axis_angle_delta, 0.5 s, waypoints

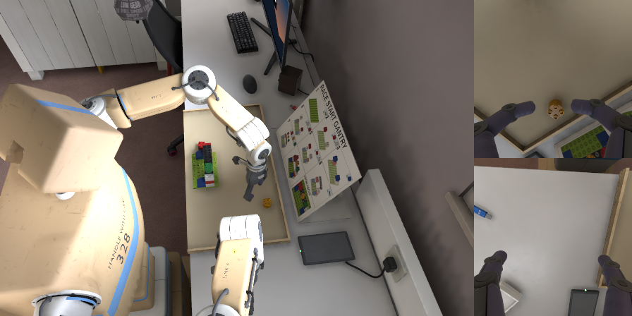R 390 -124 153, 0 0 -100, 0 100 0, 126, tips 0 -74 146, 0 74 147. L 471 205 69, 2 -3 -100, 60 80 -1, 44, tips 0 31 130, 0 -30 130. Base. Camera 333 -420 1110, 7 59 -80, 99 -12 -1

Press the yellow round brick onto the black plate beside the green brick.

right position: 0.0 0.0 0.0; rotation: 0.96 -0.29 -0.03 0.1
left position: 3.9 -2.7 -2.8; rotation: -0.23 -0.62 -0.75 3.1; gripper: 4.5; thumb: 0.0 0.1 0.0; index: 0.0 0.0 0.0
base: 0.0 0.0 0.0
